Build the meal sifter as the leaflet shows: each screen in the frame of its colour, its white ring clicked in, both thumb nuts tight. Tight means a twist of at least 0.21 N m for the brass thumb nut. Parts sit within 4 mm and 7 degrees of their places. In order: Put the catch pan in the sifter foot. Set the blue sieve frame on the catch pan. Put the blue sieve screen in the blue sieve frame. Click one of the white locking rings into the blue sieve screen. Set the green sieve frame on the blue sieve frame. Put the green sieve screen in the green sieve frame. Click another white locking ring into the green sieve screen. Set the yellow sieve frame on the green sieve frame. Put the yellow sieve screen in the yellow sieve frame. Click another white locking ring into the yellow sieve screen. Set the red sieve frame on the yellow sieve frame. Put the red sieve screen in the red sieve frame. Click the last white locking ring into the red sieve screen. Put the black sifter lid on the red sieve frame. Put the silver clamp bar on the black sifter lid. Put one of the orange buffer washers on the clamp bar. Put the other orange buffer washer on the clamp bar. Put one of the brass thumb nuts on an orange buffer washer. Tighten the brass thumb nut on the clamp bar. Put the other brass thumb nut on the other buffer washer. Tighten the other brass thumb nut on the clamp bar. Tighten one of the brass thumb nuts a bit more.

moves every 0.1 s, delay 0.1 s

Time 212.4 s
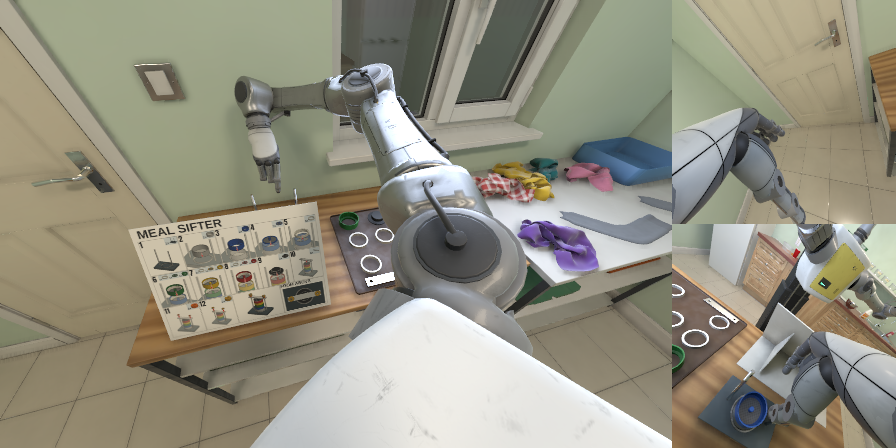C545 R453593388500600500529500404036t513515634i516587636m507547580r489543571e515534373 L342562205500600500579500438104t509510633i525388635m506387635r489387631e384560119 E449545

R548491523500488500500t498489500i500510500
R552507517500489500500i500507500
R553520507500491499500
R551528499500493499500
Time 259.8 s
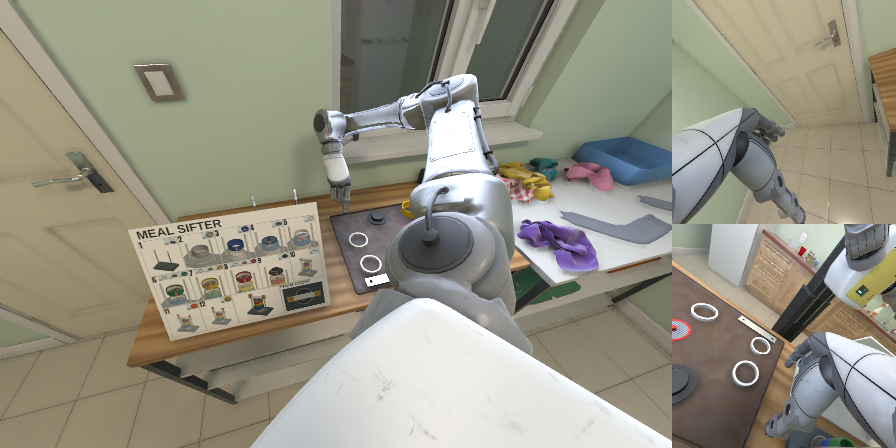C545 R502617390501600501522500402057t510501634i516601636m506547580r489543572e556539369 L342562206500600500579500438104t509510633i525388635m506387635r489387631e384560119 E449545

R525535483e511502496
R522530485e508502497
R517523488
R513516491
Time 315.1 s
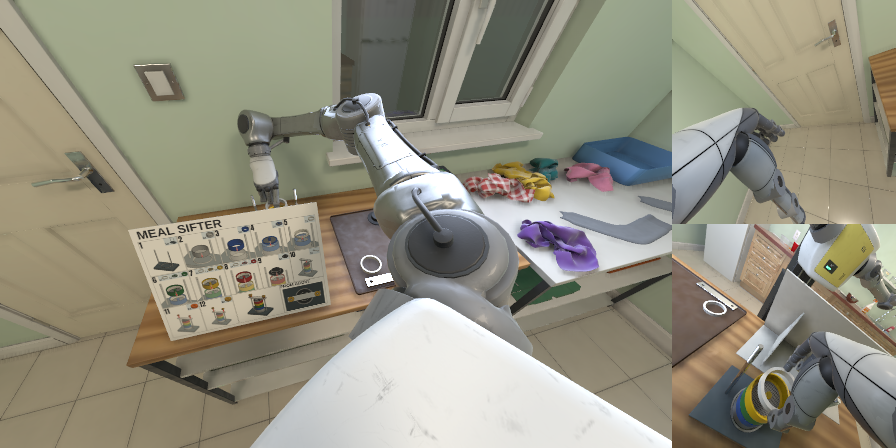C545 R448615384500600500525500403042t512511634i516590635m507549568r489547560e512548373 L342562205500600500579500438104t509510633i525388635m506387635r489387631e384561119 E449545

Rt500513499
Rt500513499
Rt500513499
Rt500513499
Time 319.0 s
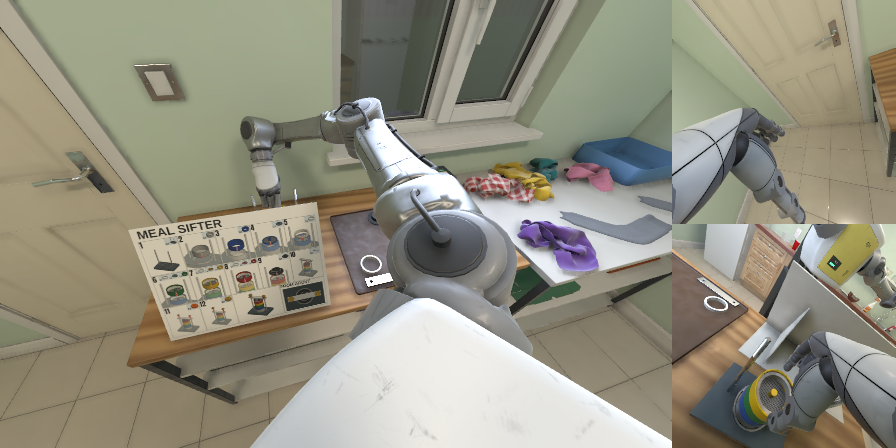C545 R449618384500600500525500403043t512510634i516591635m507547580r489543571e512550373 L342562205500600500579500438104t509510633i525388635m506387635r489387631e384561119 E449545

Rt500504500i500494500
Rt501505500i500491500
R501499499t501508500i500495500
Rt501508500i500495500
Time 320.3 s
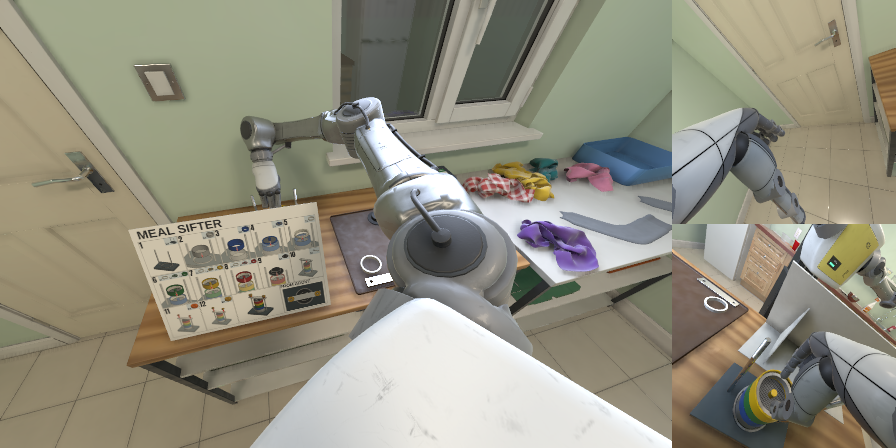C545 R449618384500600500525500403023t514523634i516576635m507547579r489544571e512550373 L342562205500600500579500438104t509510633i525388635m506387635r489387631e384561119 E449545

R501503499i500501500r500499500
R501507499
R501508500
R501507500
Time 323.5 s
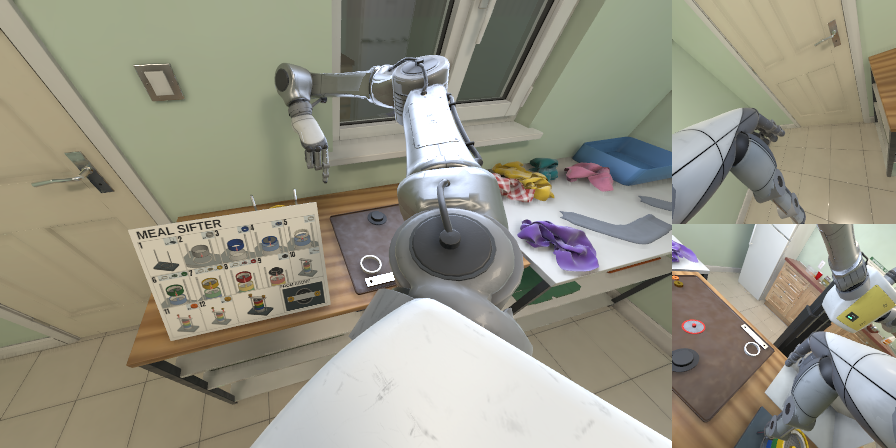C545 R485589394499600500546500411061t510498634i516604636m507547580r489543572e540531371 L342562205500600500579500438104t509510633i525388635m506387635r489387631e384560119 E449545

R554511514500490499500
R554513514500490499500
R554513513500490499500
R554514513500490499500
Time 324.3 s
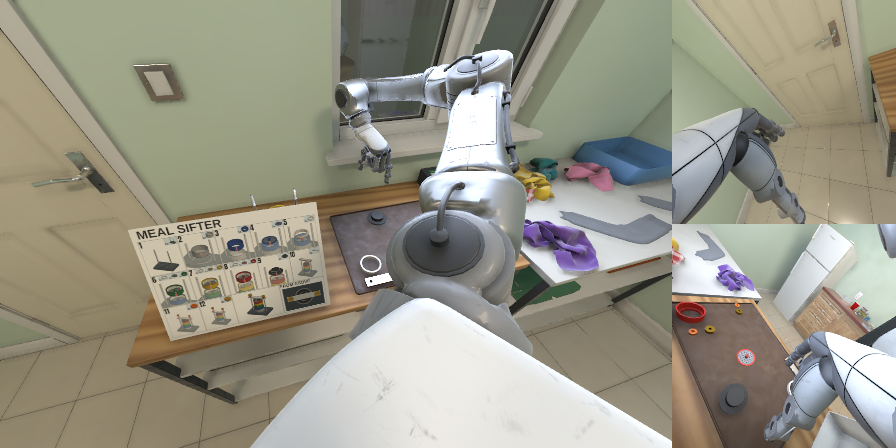C545 R529599407499600499569500427062t510498634i516604636m507547580r489543572e564528364 L341562206500600500579500438104t509510633i525388635m506387635r489387631e384560119 E449545

R553513513501490499500
R553513513500490499500
R554514513500490499500
R554514513501490500500
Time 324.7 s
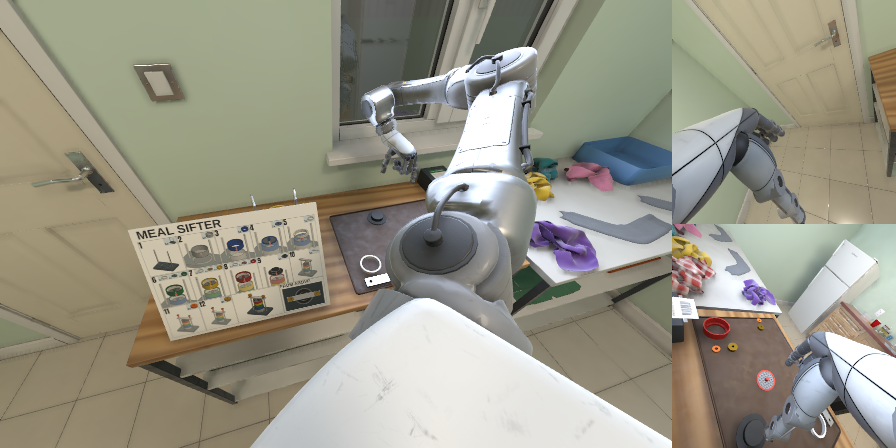C545 R552605413500600499579500438062t510498634i516604636m507547580r489543572e571528360 L341562206500600500579500438104t509510633i525388635m506387635r489387631e384560119 E449545

R553513514501490500500
R554512514501490499500
R554513513501489499500
R553513513501489500500
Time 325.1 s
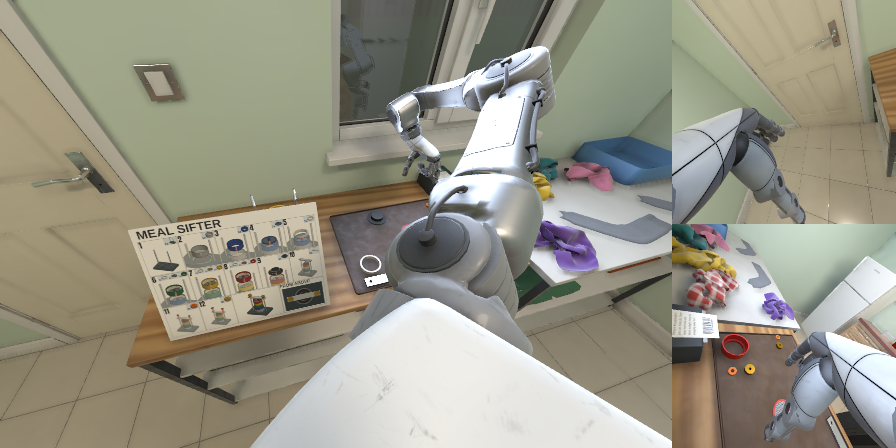C545 R574611419500600499587500450062t510498634i516604636m507547580r489543572e575528357 L341562206500600500579500438104t509510633i525388635m506387635r489387631e384560119 E449545

R553514513501490500500
R553515513502490499500
R549521512502488499500e499509503
R544528511501486499500
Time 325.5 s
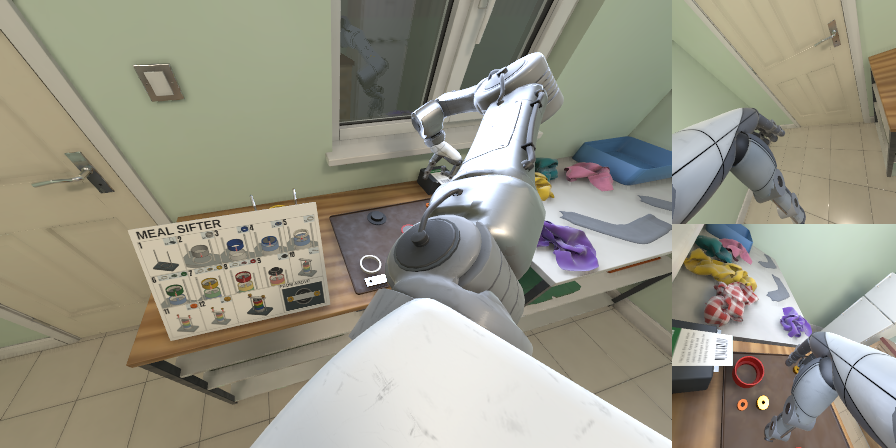C545 R596617425499600499593500463062t510498634i516604636m507547580r489543572e577530357 L341562206500600500579500438104t509510633i525388635m506387635r489387631e383560119 E449545

R534533508501486499500
R524535505501487499500
R513529502501490500500
R506522500502493500500
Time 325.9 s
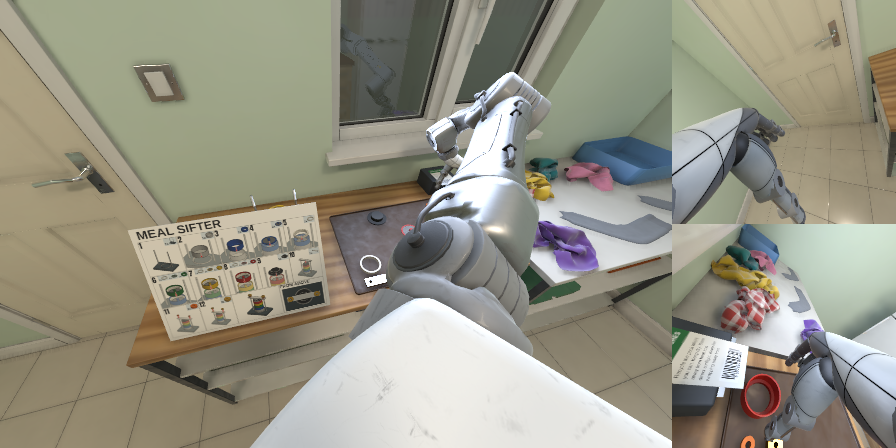C545 R611631429500600499598500482062t510498634i516604636m507547580r489543572e576537359 L341562206500600500579500438104t509510633i525388635m506387635r489387631e383561119 E449545

R503514499502495500500
R501507499
hold
hold
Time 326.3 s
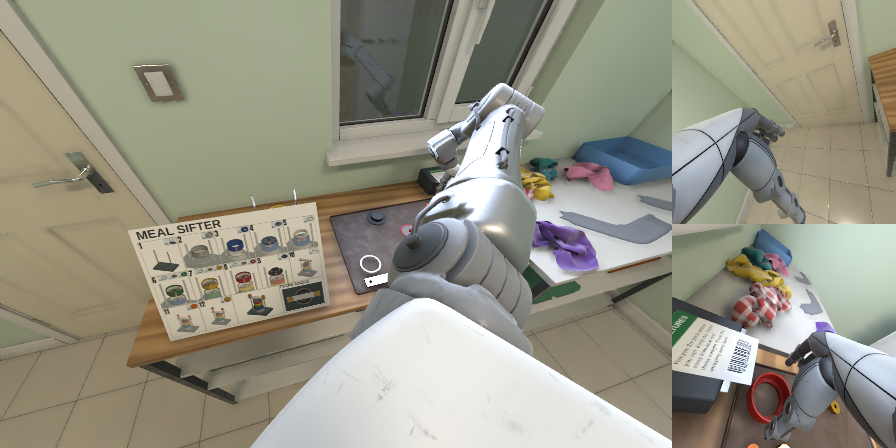C545 R612638430500600500599500489062t510498634i516604636m507547580r489543572e576540360 L341562206500600500579500438104t509510633i525388635m506387635r489387631e383561119 E449545

R501499499
hold
R500500499
R500507499
R500515499
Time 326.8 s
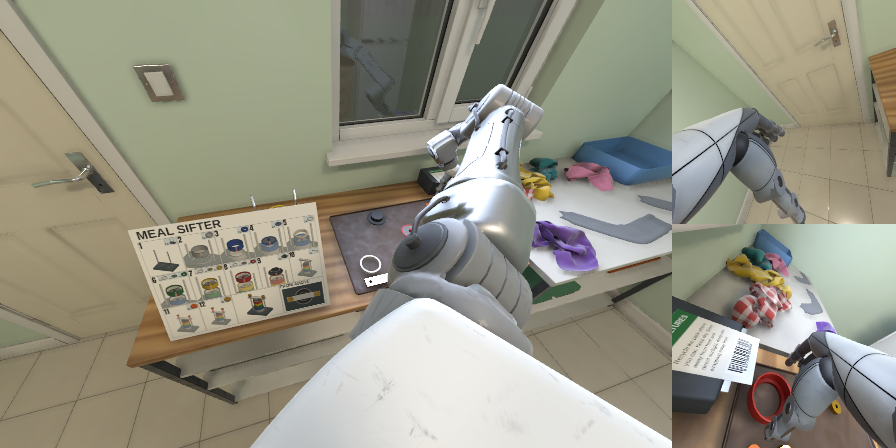C545 R612639430500600500599500489062t510498634i516604636m507547580r489543572e576541360 L341562206500600500579500438104t509510633i525388635m506387635r489387631e383561119 E449545

R500518499
R499515498
R500509498
R500505498
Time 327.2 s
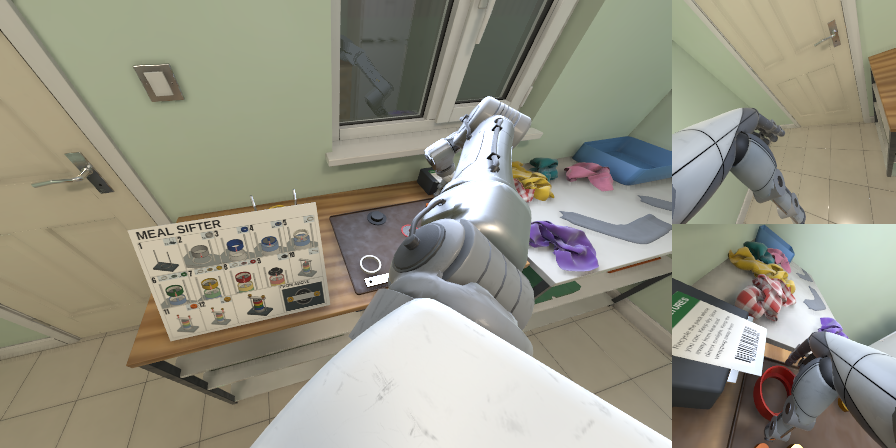C545 R612646430500600500599500489062t510498634i516604636m507547580r489543572e575546361 L341562206500600500579500438104t509510633i525388635m506387635r489387631e383560119 E449545

R500502499
hold
hold
Rt500499500i500499500
Rt500503500i500496500
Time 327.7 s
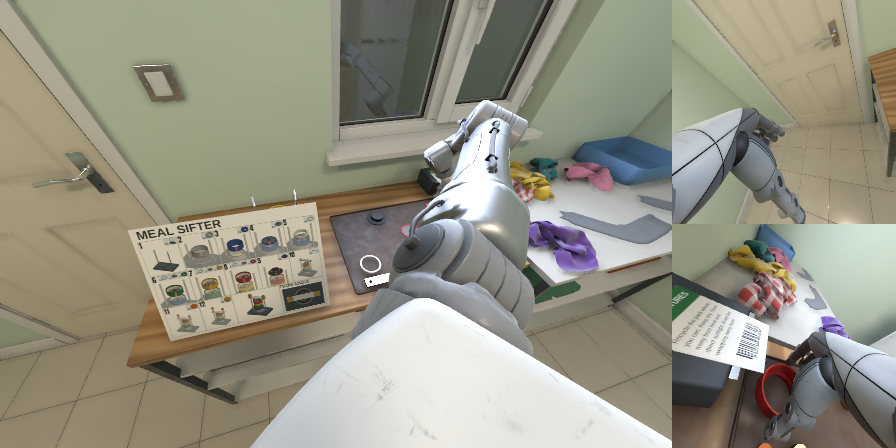C545 R612647430500600500599500489061t510498634i516603636m507547580r489543572e574548361 L341562206500600500579500438104t509510633i525388635m506387635r489387631e383561119 E449545

Ri500496500
Ri500496500
Rt500502500i500496500
Rt500502500i500496500
Rt500502500i500496500
Rt500502500i500496500
Rt500502500i500496500
Rt500502500i500496500
Rt500502500i500496500
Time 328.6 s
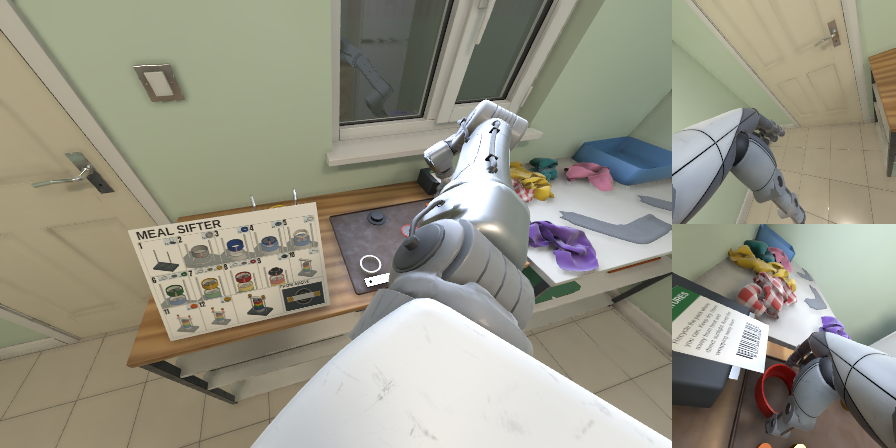C545 R612647430500600500599500489051t511504634i516593636m507547580r489543572e574548361 L341562206500600500579500438104t509510633i525388635m506387635r489387631e383561119 E449545

Rt500498500i500499500
Rt500504500i500495500m500500499r500500499
Rt500510500i501490500m500500496r500500497
R500498499t500514500i501486499
R500495499t500513500m500500496r500500497
R500491499t500514500i501485499m500500497r500500497
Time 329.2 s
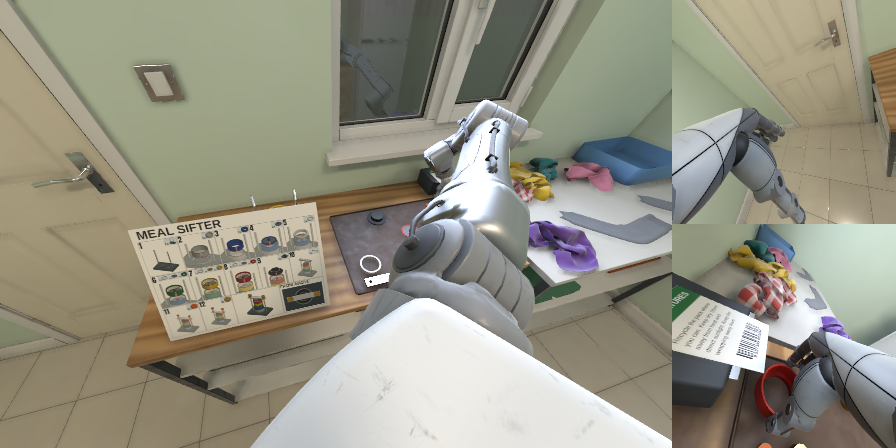C545 R612647430500600500599500489048t511505634i517591636m507547577r489543569e574548361 L341562206500600500579500438104t509510633i525388635m506387635r489387631e383560119 E449545

R500484499t500515500m500500497r500500497
R501478498t500515500m500500497r500500497
R501477498t500515500m500500497r500500497
R500480499t500515500m500500497r500501497
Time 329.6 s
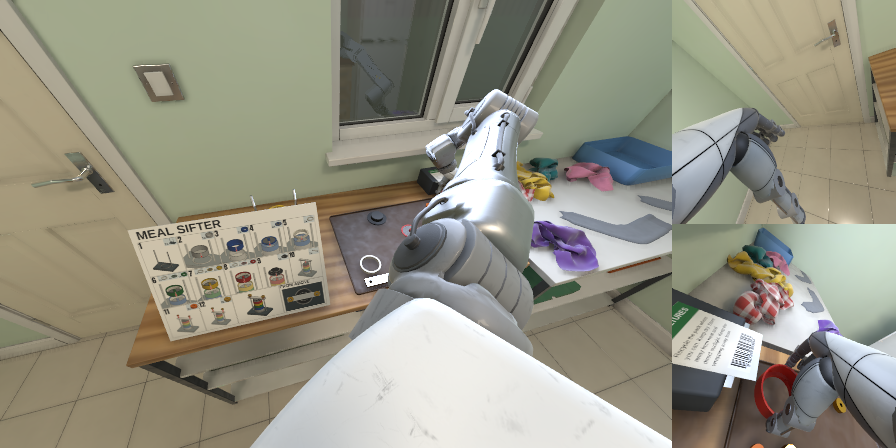C545 R612640430500600500599500489048t511505634i517590635m507547573r489543565e575543360 L341562206500600500579500438104t509510633i525388635m506387635r489387631e383561119 E449545

R500487499t500515500m500500497r500501497
R500494499t500515500m500500497
Rt500515500m500501498r500501498
Rt500515500m500501498
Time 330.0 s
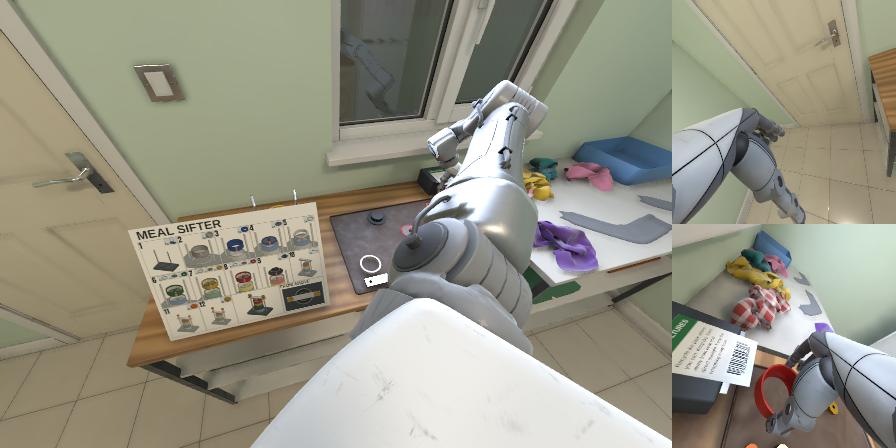C545 R612636430500600500599500489048t511505634i517590635m507547569r489544562e577539359 L341562206500600500579500438104t509510633i525388635m506387635r489387631e383560119 E449545

Rt500515500m500501499r500501499
Rt500515500m500501499r500502499
Rt500515500
Rt500515500
R500498498t500515500
Rt500515500
R499498498t500515500
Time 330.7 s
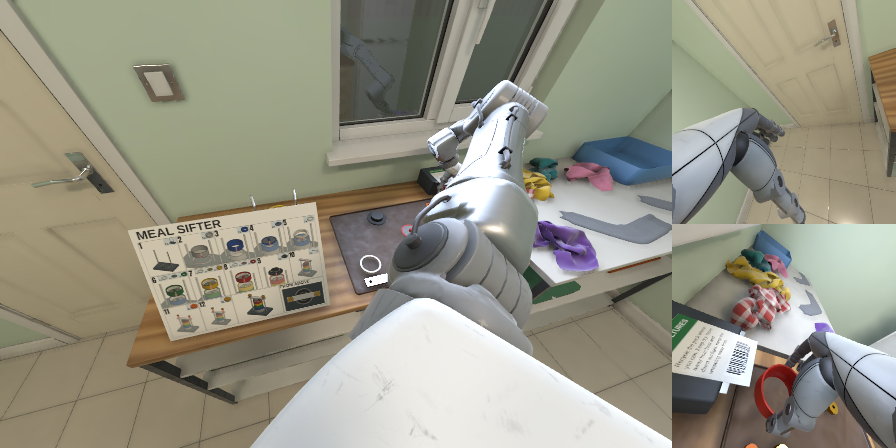C545 R612636430500600500599500489049t511505634i517590635m507549568r489547560e577539359 L341562206500600500579500438104t509510633i525388635m506387635r489387631e383560119 E449545

Rt500515500
Rt500515500
R501498499t501515500
R499492498500502500500t501515500
R496479497500505500500t501515500
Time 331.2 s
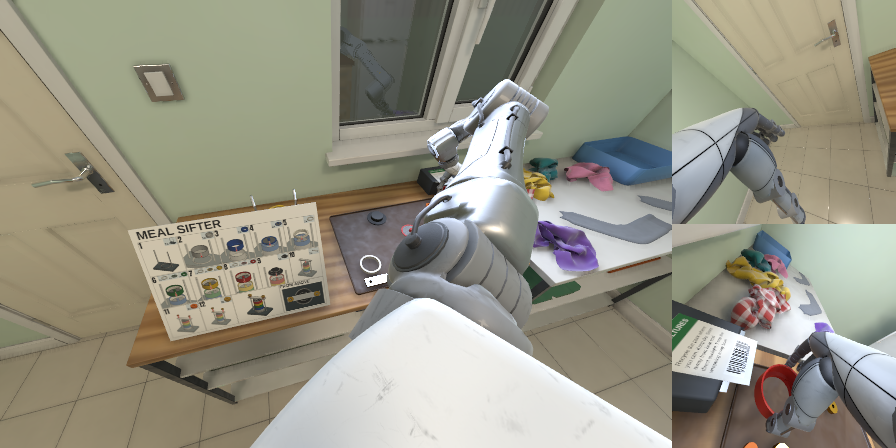C545 R612636430500600500599500489049t511505634i517590635m507549568r489547560e577539359 L341562206500600500579500438104t509510633i525388635m506387635r489387631e383561119 E449545

R488466496500510500500t501515500
R477458493500514500500t501515500
R466458490500514500500t501515500
R457466487499513500500t501515500
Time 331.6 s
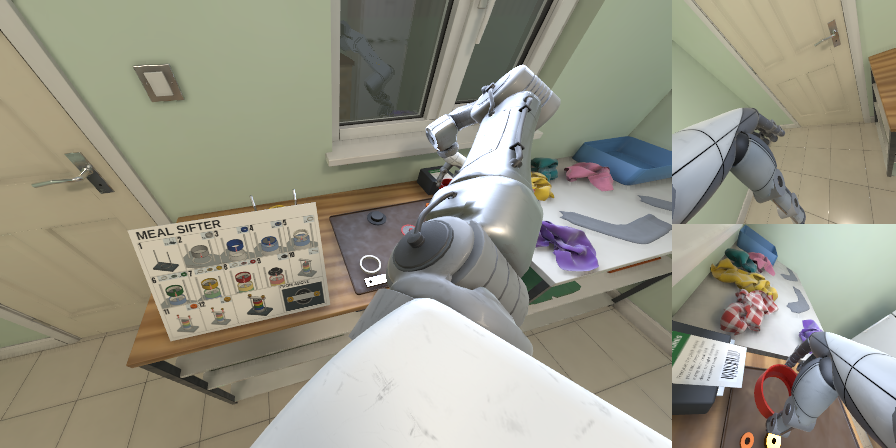C545 R607624428500600501597500476049t511505634i517590636m507549568r489547560e578532357 L341562206500600500579500438104t509510633i525388635m506387635r489387631e383561119 E449545

R450475485499512500500t501515500
R446482484499511500500t501515500
R445485484499510500500t501515500
R445486484499510501500t501515500
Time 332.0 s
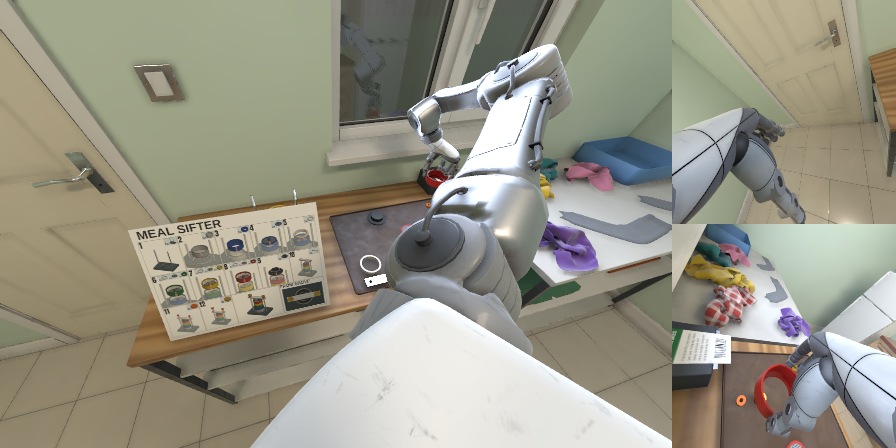C545 R587612423501600501591500459049t511505634i517590636m507549568r489547560e578527355 L341562206500600500579500438104t509510633i525388635m506387635r489387631e383560119 E449545

R444485484499510501500t501515500
R444486484499510501500t501515500
R444486484499509501500t501515500
R444486484499509500500t501515500e482502511
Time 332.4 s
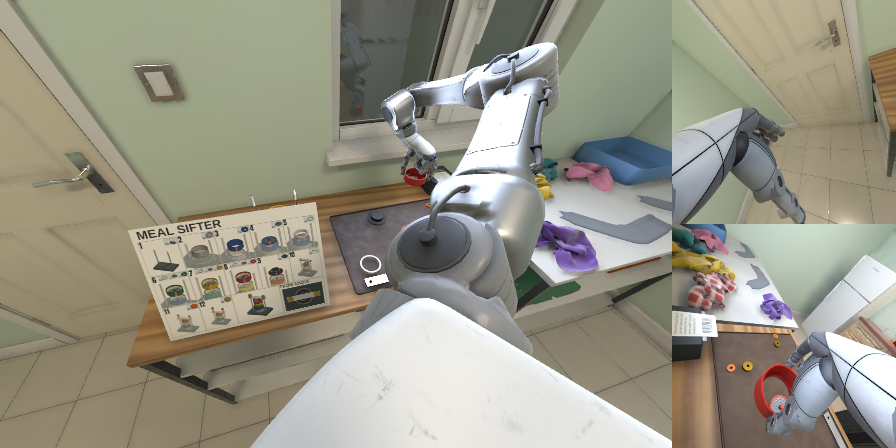C545 R564607416500600501585500447049t511505634i517590636m507549568r489547560e575526357 L341562206500600500579500438104t509510633i525388635m506387635r489387631e384560119 E449545

R444486484499510500500t501515500e479501512
R444485484499510501500t501515500
R445485483499510501500t501515500
R445486483499509501500t501515500
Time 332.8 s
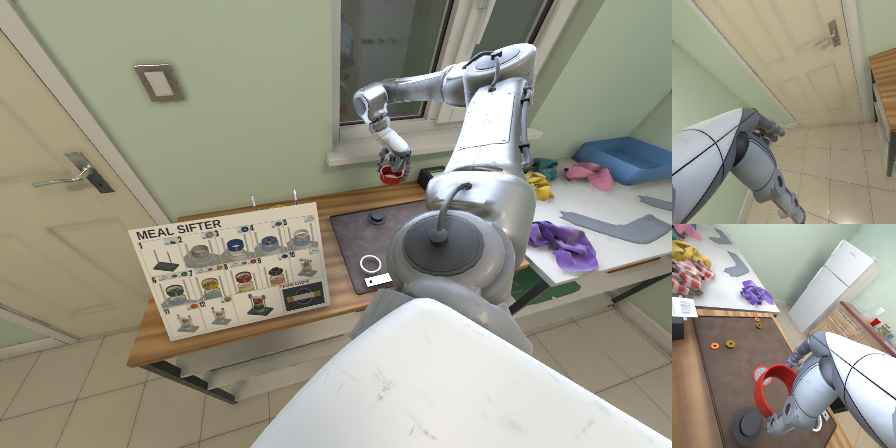C545 R541601410501600501577500436049t511505634i517590636m507549568r489547560e568527361 L341562206500600500579500438104t509510633i525388635m506387635r489387631e384560119 E449545

R444486484499509501500t501515500
R445486484499510501500
R445485484499510501500
R445486483499510500500e466500511
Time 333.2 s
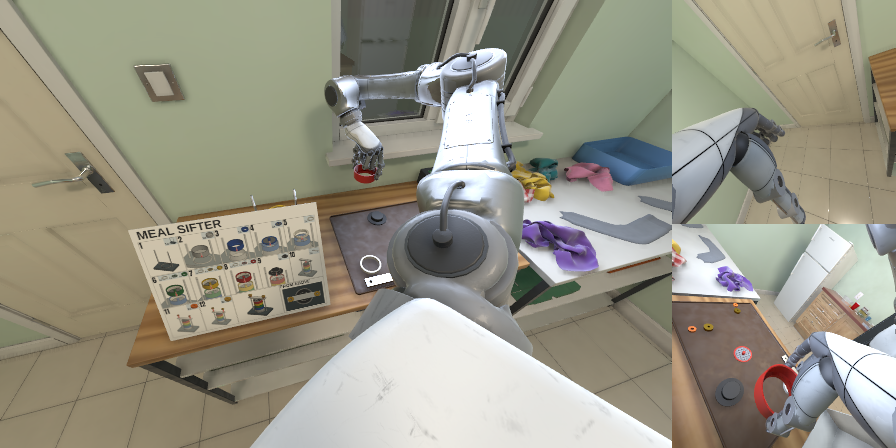C545 R518595403500600501567500426049t511505634i517590636m507549568r489547560e558528366 L341562206500600500579500438104t509510633i525388635m506387635r489387631e384561119 E449545

R445486483499510500500e464498510
R444485484500509501500e464500509
R444486484500509501500e463502508
R445488484500510501500
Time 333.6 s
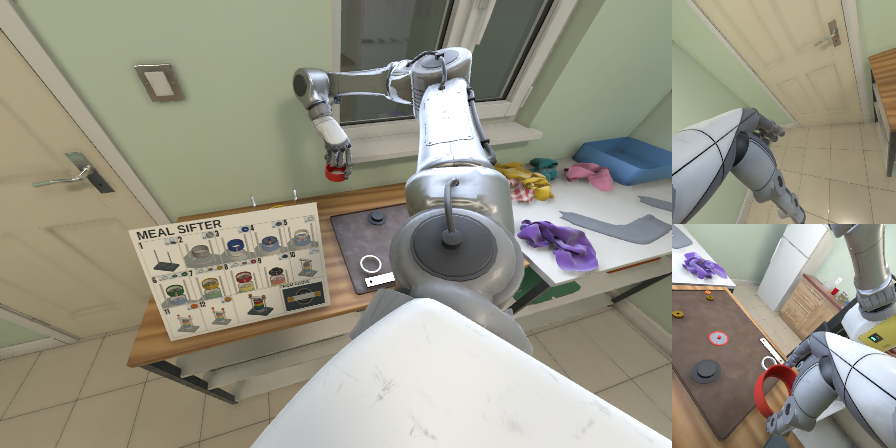C545 R495589397501600500556500417049t511505634i517590636m507549568r489547560e545528370 L342562206500600500579500438104t509510633i525388635m506387635r489387631e384561119 E449545

R445490483500511501500
R444494483500512501500
R444500483500512501500
R445508484500512501500
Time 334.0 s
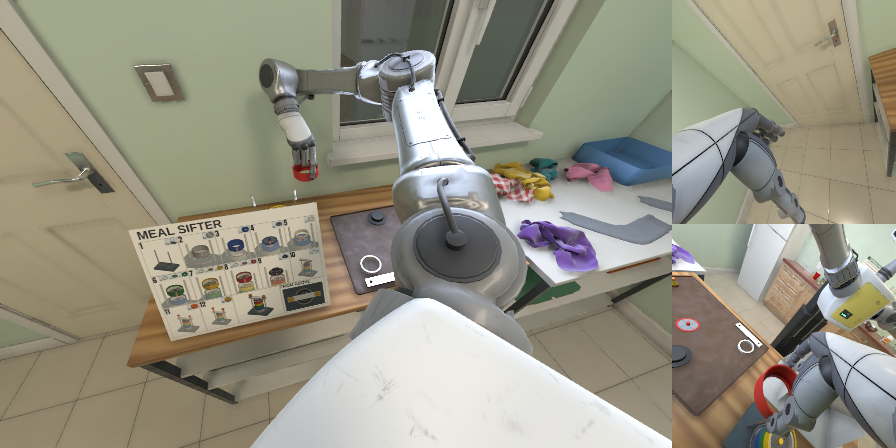C545 R471585390501600500542500409049t511505634i517590635m507549568r489547560e530530372 L342562205500600500579500438104t509510633i525388635m506387635r489387631e384561119 E449545

R453521486500512501500
R466537489500509501500
R480546493500505502500
R491546497500503502500
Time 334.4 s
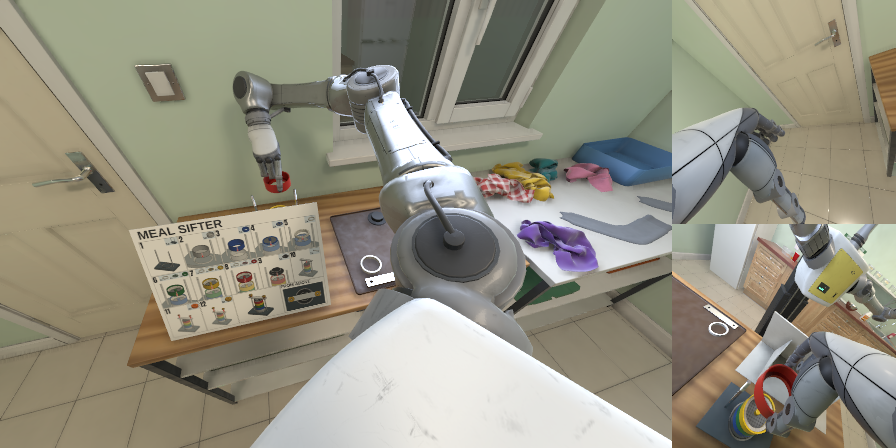C545 R452594385501600500527500404049t511505634i517590636m507549568r489547560e516537373 L342562205500600500579500438104t509510633i525388635m506387635r489387631e385561119 E449545

R498540499
R501530499500500501500
R501520499
R501510499
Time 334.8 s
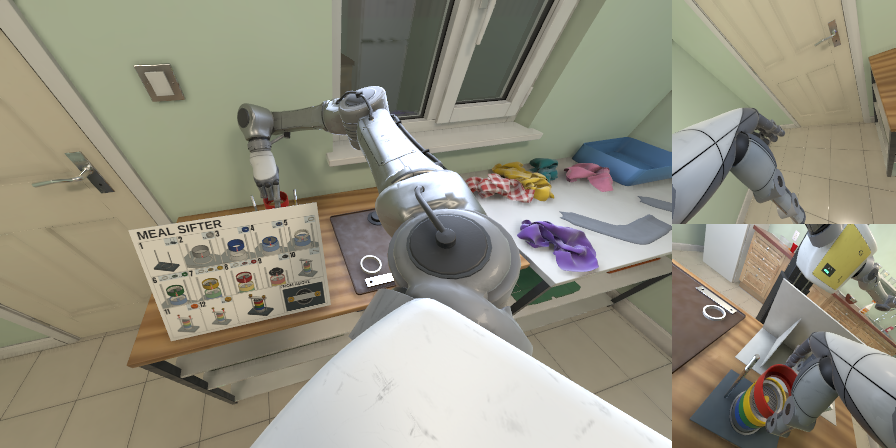C545 R449611384500600500525500403049t511505634i517590636m507549568r489547560e513545373 L342562205500600500579500438104t509510633i525388635m506387635r489387631e384561119 E449545

R501504499
hold
hold
hold
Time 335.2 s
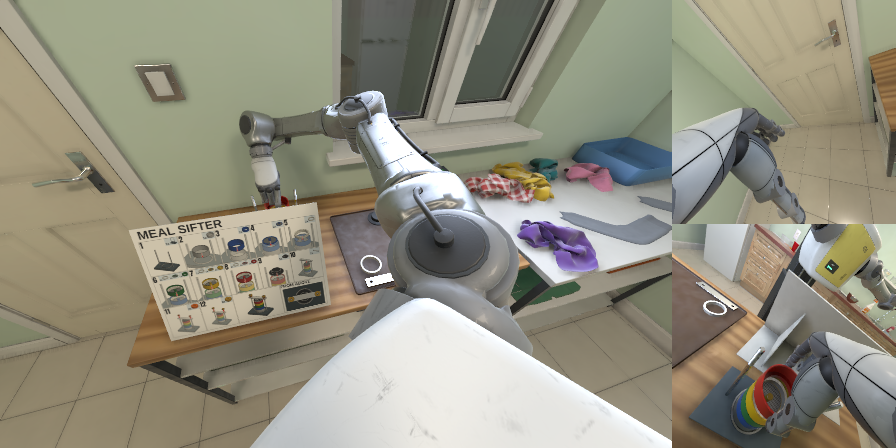C545 R449614384500600500525500403049t511505634i517590636m507549568r489547560e513547373 L342562205500600500579500438104t509510633i525388635m506387635r489387631e384561119 E449545

hold
hold
R502499500
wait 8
R500502499
R500504499e495501499
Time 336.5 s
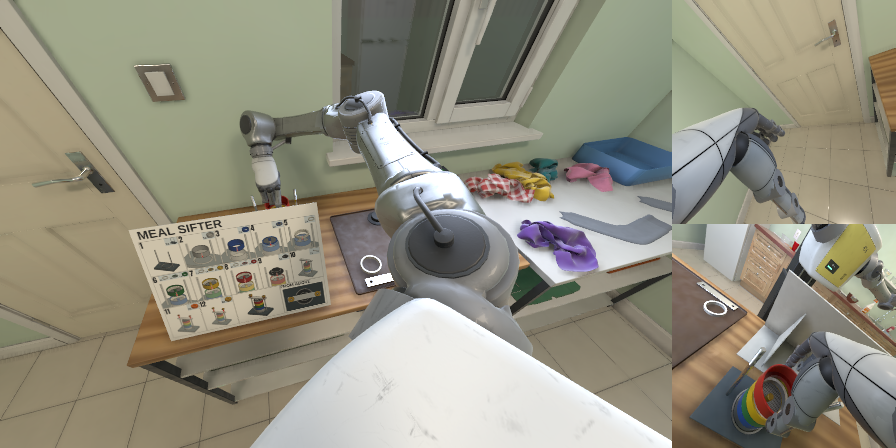C545 R449614384500600500525500403049t511505634i517590636m507549568r489547560e513547373 L342562205500600500579500438104t509510633i525388635m506387635r489387631e384561119 E449545

R501505499e495500499
R501503499
R501503500
R501504500
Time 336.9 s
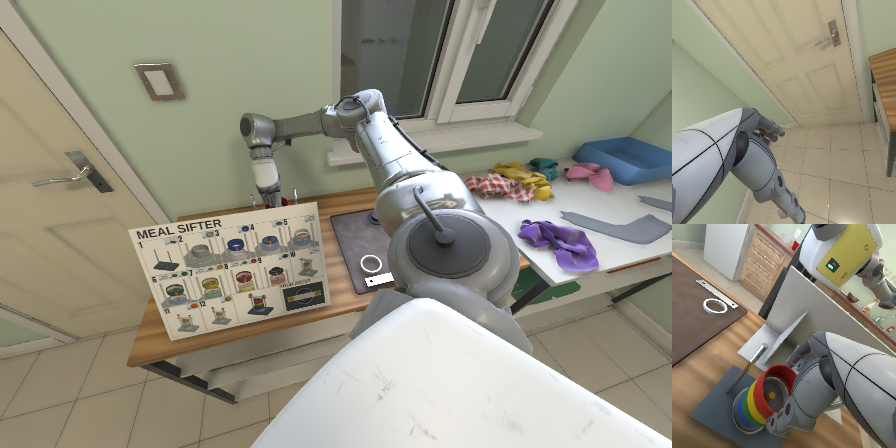C545 R449616384500600500525500403049t511505634i517590636m507549568r489547560e513546373 L342562205500600500579500438104t509510633i525388635m506387635r489387631e384560119 E449545

R501504500
R500503500
R500502500
hold
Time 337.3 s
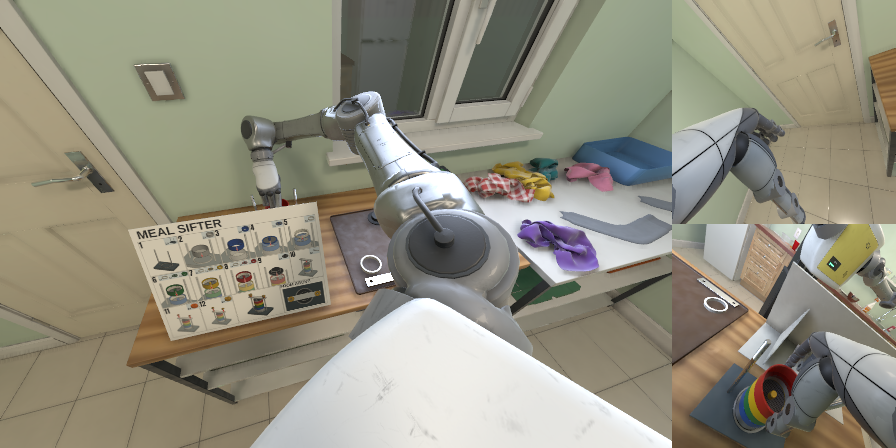C545 R449618384500600500525500403049t511505634i517590635m507549568r489547560e512547373 L342562205500600500579500438104t509510633i525388635m506387635r489387631e384560119 E449545

hold
Rt502511500i500489499
Rt501504500i500496500
Rt500499500i500501500
hold
Rt500499500i500501500
hold
Rt499497500i500503500
Rt499495500i500508500m500499504r500499503
